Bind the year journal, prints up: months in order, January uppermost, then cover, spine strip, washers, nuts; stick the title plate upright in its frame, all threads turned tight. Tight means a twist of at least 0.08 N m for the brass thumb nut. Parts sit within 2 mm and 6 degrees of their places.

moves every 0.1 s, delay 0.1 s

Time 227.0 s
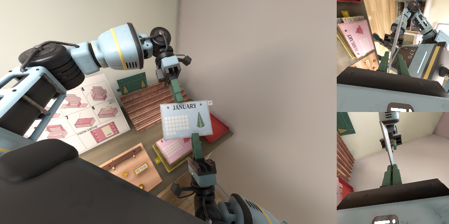C547 R521577299487444581509417444003e600603227 L508559323532558425510420441022e426533323 E522547

R500513504490494496500e514489497 L474496537512495504500
R500517505487492495500 L467503536516494506500
R499520504486490494500 L466506535517494507500
R499522504485490494500 L466506535517494506500e479488493
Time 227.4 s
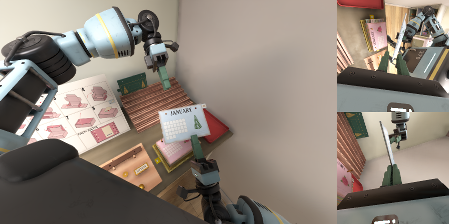C547 R521583301475457587508410458003e605600226 L497559337533573439520432429022e422529321 E522547

R500522505485490494500 L466505536517493506500e480487493
R500522505485489494500 L465505535517493507500
R500522504485489494500 L465506535517493507500
R500522503485490494500 L465505535517494506500
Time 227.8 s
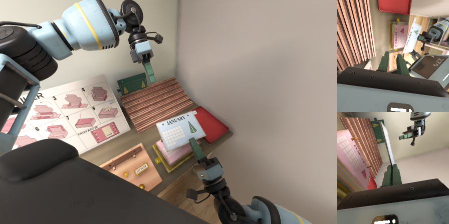C547 R520594303456483588504402483003e614591224 L480562354529590466535457417022e411524318 E522547

R501522503485490494500e514479506 L465504536517494506500
R501523503486491495500e511481507 L465504536517493507500
R501524502489493496500e506488504 L465504535517493507500
R501522501493495497500e502495501 L466503535517494506500
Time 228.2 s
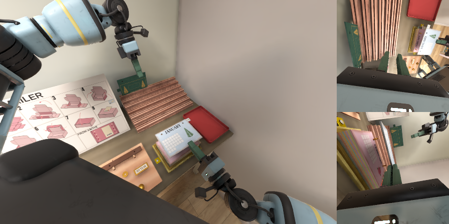C547 R520604304444504583498400503003e619583226 L464563370522597493547483413022e404523315 E522547

R500517500e499502499 L465504535517494506500
R500512500 L467507533516494506500
R499508500 L471513529514494505500
R500505501 L479518521510496504500e491503496
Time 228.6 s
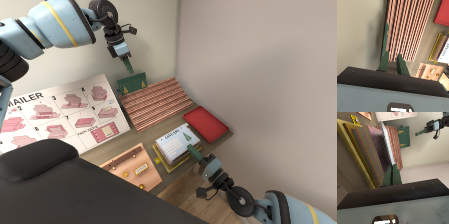C547 R520609304443506582496400505003e618584226 L451566382514598514554505416022e399523313 E522547

L490518511505498502500e495503498
L497512503
hold
L500501500
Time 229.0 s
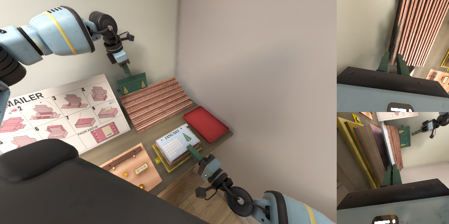C547 R520610305443506582496400505003e618585225 L446573386510597521556512418022e397525312 E522547

hold
hold
R500501500498500499500 L501509500
R500502500497500498500 L501517499
R500502500497500498500 L500521499
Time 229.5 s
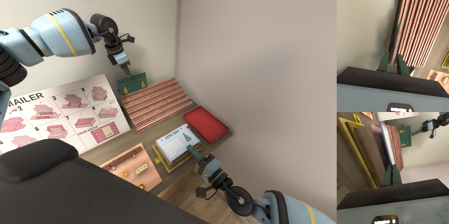C547 R520610305443508582495400507003e618585226 L447575387510597521556512418022e397526312 E522547

R500502500497500498510 L500519500500500500478
R500502500498500499507 L500512499
R500501499 L501504498
R503501495 L501500498
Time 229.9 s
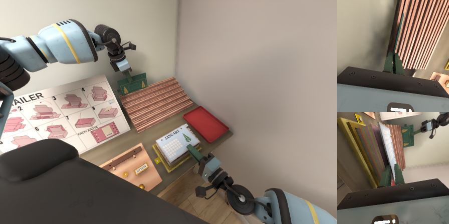C547 R520611305443512581493401510009e619583227 L447582386511597521556512418003e396529312 E522547

R507499491
R510498485501501500500 L500494500
R510496482503502501513 L500485500
R506489487507504503500 L500467500502500501500
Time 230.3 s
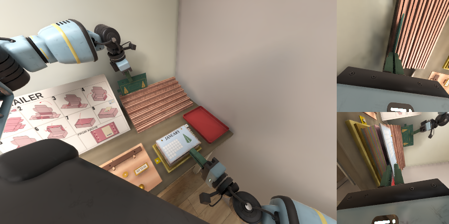C547 R524611299444511582493401509011e621582223 L447582385511597520556510418002e396529312 E522547

R501482493511507504500e495514491 L500449500
R497479496514509505500e490518496 L500449499
R496478498515509506500e487520497 L504452496498500500500
R497478498515509506500e485520498 L516463483492502498500
